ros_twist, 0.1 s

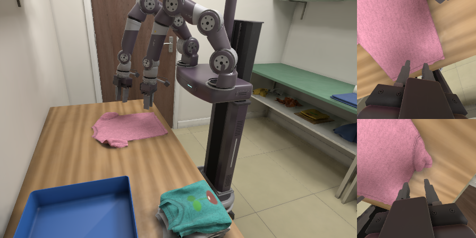R 451 -151 878, 14 6 -99, 58 -81 3, 40. L 331 -38 874, 7 0 -100, -62 -78 -4, 34. Base. Camera 581 964 1326, -35 -82 -45, -93 37 5

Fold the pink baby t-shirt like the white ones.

right_twist: {linear: {x: 0.075, y: -0.026, z: -0.034}, angular: {x: 0.16, y: 0.18, z: -0.59}}
right_gripper: {position: 0.040}
left_twist: {linear: {x: -0.030, y: -0.093, z: -0.040}, angular: {x: 0.15, y: 0.08, z: 0.62}}
left_gripper: {position: 0.034}
cmd_vel: {linear: {x: 0.000, y: 0.000}, angular: {z: 0.00}}
